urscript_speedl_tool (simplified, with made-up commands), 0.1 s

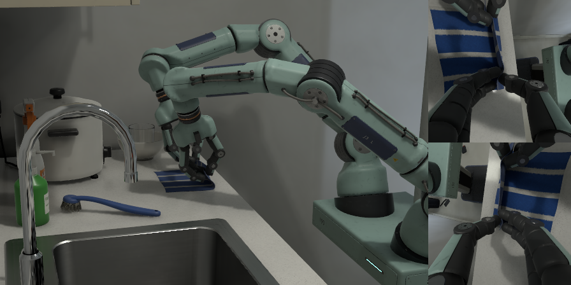R -60 587 1972, 38 91 -16, -88 30 -35, 0, tips 0 -9 178, 15 7 179, -15 15 178. L -18 587 1840, 23 91 34, 93 -30 19, 0, tips 0 8 175, 15 -6 177, -15 -18 176. Camera 1544, 0 27 96, 100 -1 0

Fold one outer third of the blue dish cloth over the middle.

right: speedl(in_tool([-0.013, 0.057, 0.016, 0.00, 0.00, 0.00]), a=5)
right: rq_move(255)
right: set_thumb([0.000, 0.000, 0.000])
right: set_index([0.000, 0.000, 0.000])
right: set_middle([0.000, -0.014, 0.000])
left: speedl(in_tool([-0.006, -0.056, 0.019, -0.12, -0.07, 0.01]), a=5)
left: rq_move(255)
left: set_thumb([0.000, 0.000, 0.000])
left: set_index([0.000, 0.012, -0.004])
left: set_middle([0.000, 0.000, 0.000])
